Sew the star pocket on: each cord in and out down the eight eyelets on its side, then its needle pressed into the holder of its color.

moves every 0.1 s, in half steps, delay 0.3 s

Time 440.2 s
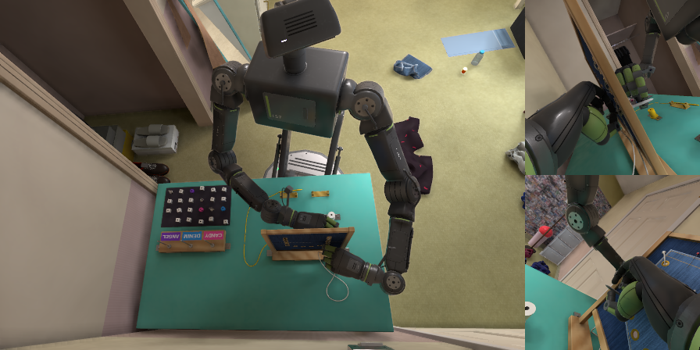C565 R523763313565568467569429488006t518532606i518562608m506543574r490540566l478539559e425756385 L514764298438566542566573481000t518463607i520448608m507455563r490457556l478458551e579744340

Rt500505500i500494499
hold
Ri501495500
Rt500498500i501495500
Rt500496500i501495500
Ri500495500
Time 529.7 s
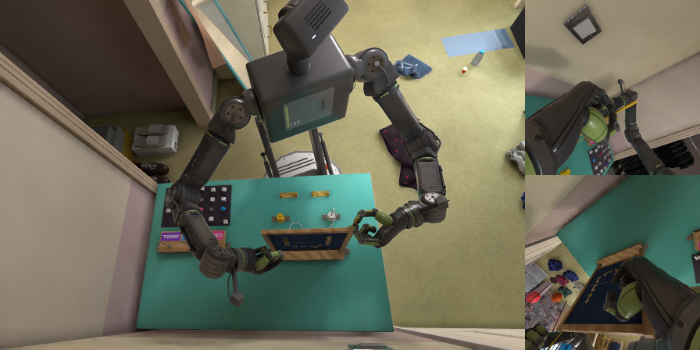C565 R483725288591525533481596481006t518532606i518562608m506543574r490540566l479539560e405720335 L528696302406486531532493595000t518462606i520448608m507455563r489457556l478458551e599737376

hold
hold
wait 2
L499504504493500500500
L498512506488500499500
L498514506487500498500
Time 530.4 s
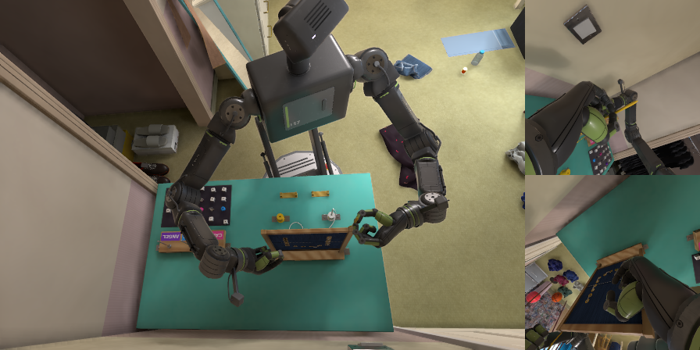C565 R483725288591525533481596481006t518532606i518562608m506543574r490540566l479539560e405720335 L528696302406486531532493595000t518462606i520448608m507455563r489457556l478458551e599737376

L499512504488500496500
L500516503
L502522501497500500500
L504530501496500499500
L504536501492500494500
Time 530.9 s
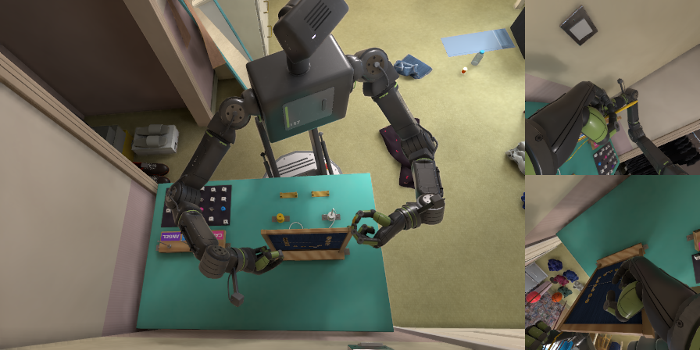C565 R483725288591525533481596481006t518532606i518562608m506543574r490540566l479539560e405720335 L528700303406490532532501595000t518462606i520448608m507455563r489457556l478458551e598739377

L503548500493500493500
L503548500495500494500
L504534498
R502498501 L503518500500500497500
hold
